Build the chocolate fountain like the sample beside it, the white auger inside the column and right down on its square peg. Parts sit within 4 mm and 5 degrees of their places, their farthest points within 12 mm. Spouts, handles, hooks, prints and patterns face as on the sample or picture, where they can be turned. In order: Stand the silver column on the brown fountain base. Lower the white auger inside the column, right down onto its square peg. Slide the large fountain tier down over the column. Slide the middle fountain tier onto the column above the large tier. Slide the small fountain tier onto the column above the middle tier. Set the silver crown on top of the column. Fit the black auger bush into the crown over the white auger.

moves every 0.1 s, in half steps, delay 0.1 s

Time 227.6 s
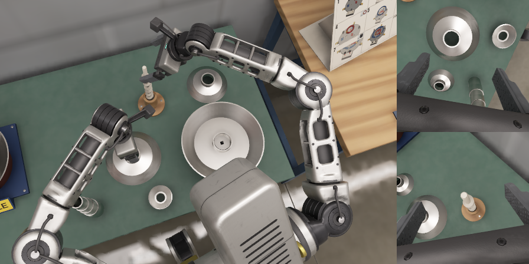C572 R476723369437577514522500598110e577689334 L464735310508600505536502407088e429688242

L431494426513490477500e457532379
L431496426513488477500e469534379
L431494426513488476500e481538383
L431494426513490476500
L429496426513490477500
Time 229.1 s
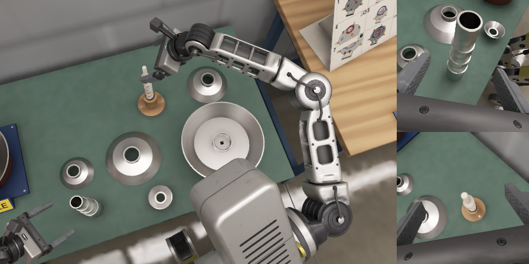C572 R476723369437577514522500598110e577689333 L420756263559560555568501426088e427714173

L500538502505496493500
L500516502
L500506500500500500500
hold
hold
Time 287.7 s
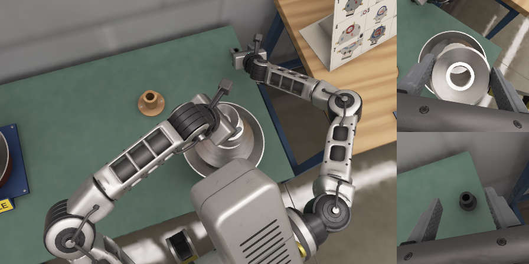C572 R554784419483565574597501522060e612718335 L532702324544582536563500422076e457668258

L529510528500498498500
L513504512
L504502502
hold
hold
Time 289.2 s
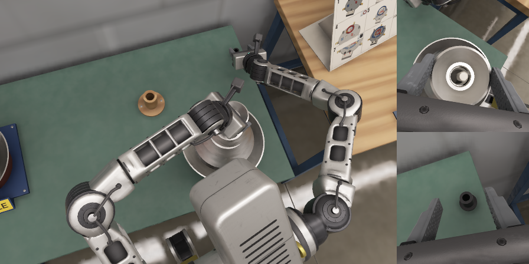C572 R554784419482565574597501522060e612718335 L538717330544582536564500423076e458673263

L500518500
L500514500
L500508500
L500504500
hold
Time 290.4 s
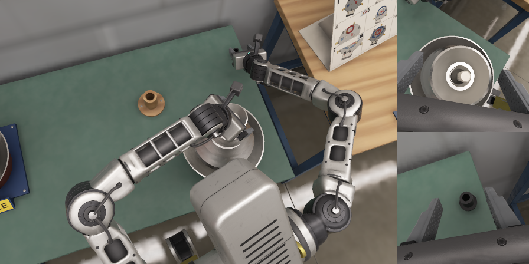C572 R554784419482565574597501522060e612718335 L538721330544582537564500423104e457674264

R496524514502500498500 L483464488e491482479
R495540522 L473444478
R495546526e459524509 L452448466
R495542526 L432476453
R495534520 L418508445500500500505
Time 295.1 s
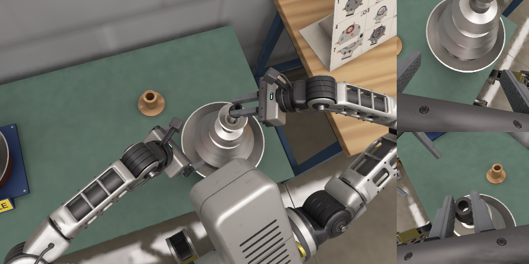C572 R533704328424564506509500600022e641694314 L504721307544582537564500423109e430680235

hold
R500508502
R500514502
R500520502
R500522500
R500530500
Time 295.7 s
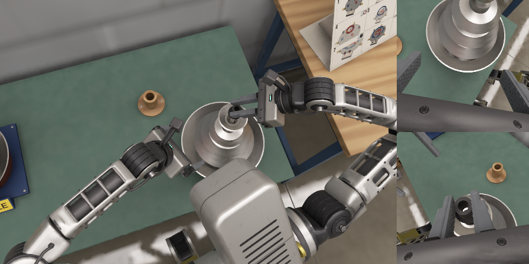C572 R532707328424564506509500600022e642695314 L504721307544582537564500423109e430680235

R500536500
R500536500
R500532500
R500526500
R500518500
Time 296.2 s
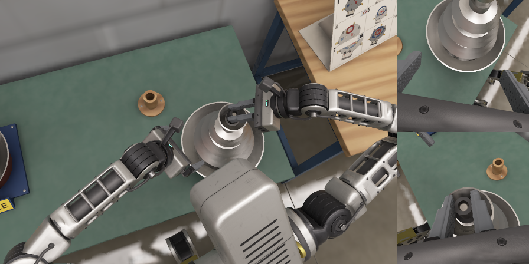C572 R532715328424564507509500600022e643699314 L504721307544582537564500423109e430680235

R500510500
hold
hold
R500502500500498500520
hold
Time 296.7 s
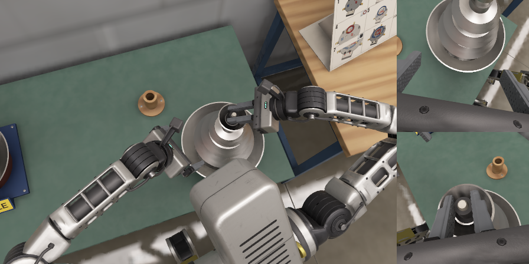C572 R532717328423564507508500600028e644700313 L504721307544582537564500423109e430680235

R500502500
hold
R504494499
R512484498
R529468498
R547452496
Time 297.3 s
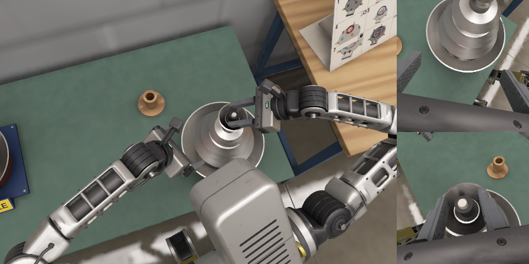C572 R534716328423564506508500600042e645701312 L504721307544582537564500423109e430680235

R569450495500502500540
R588460493500500500540
R596474490498500500540
R596482492498500500540
R577490494500500498540
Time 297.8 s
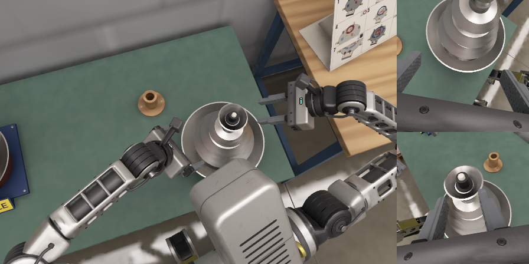C572 R555705326423564506509500600048e654712301 L504721307544582537564500423109e430680235

R553494495500500498540
R529496498500500498528
hold
R502500500
hold
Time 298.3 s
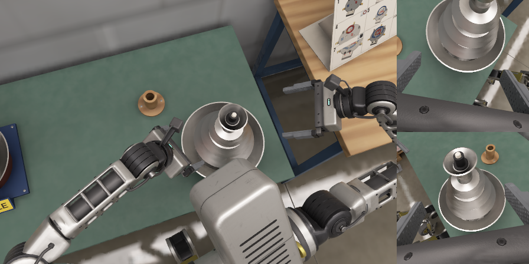C572 R565704325423564507509500600110e656716297 L504721307544582537564500423109e430680235

hold
hold
hold
hold
hold
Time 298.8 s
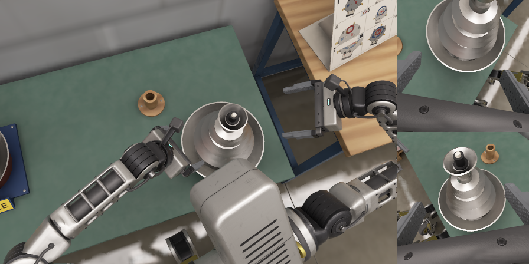C572 R565704325424564507509500600110e656716297 L504721307544582537564500423109e430680235

hold
hold
hold
hold
hold
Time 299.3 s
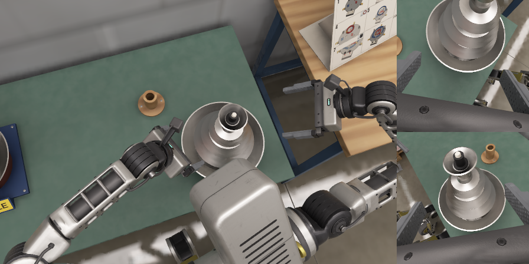C572 R565704325424564507509500600110e656716297 L504721307544582537564500423109e430680235

done
